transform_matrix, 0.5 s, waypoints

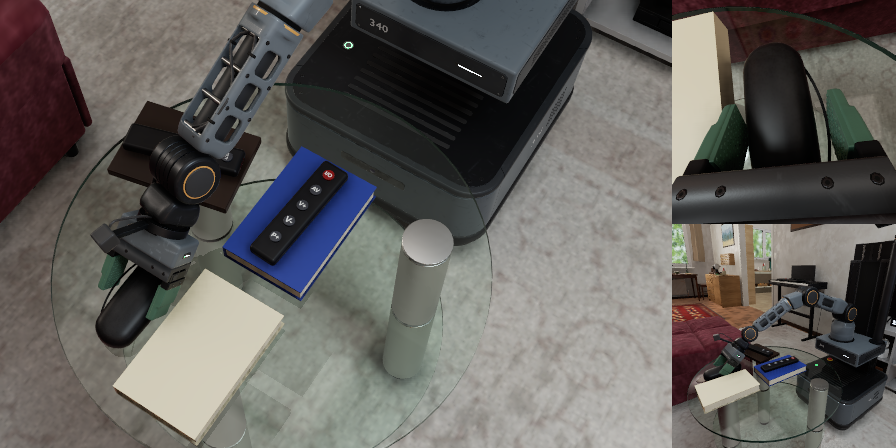R 794 -65 34, 73 0 -68, 0 -100 0, 70. Camera 1111 434 1187, -42 -25 -87, -54 84 2
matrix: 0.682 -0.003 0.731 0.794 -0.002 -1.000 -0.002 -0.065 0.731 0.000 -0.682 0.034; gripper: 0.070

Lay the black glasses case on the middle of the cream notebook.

matrix: 0.683 -0.002 0.731 0.793 -0.002 -1.000 -0.001 -0.065 0.731 -0.001 -0.683 0.034; gripper: 0.058
